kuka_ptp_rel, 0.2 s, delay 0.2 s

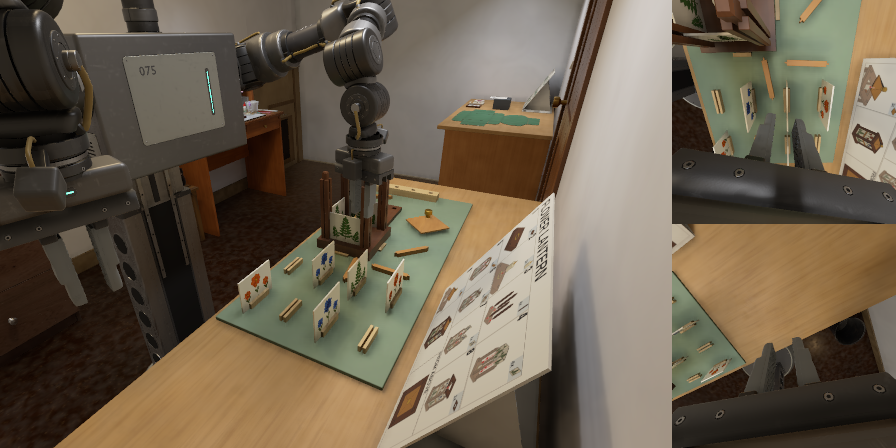R joints 131 47 -127 107 -78 24 -27, 490 -390 1086, 0 0 -100, -18 -98 0, 22. L joints 110 9 -114 93 -69 19 73, 536 89 991, -1 0 -100, 99 -16 -1, 22. Torso joints 745. Base. Camera 866 -509 1312, -49 74 -46, 84 55 -1

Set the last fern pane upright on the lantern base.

R: PTP_REL {A1 0.06, A2 0.12, A3 0.00, A4 0.13, A5 -0.01, A6 -0.04, A7 0.02}
L: PTP_REL {A1 -2.65, A2 -0.69, A3 -0.27, A4 -1.66, A5 0.27, A6 -1.79, A7 3.04}
